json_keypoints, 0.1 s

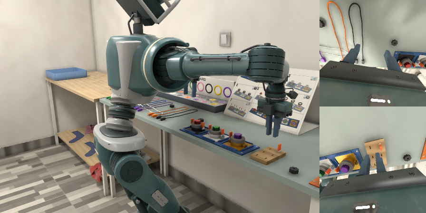R 402 -344 84, 0 0 -100, 18 -98 0, 17. L 381 198 131, -1 0 -100, 1 -100 0, 70. Base. Camera -372 -1037 456, 41 87 -26, 90 -43 -3
{"right": {"points": [401.6, -344.4, 204.1, 398.8, -326.3, 84.1, 405.3, -362.7, 84.2]}, "left": {"points": [381.6, 197.2, 250.6, 381.1, 152.6, 130.5, 380.1, 242.4, 130.7]}, "base": [0.0, 0.0, 0.000]}

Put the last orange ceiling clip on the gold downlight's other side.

{"right": {"points": [412.0, -366.6, 194.1, 409.4, -349.0, 74.0, 416.0, -385.4, 74.2]}, "left": {"points": [381.9, 197.2, 250.4, 381.5, 152.6, 130.3, 380.5, 242.4, 130.5]}, "base": [-0.1, -0.1, 0.000]}
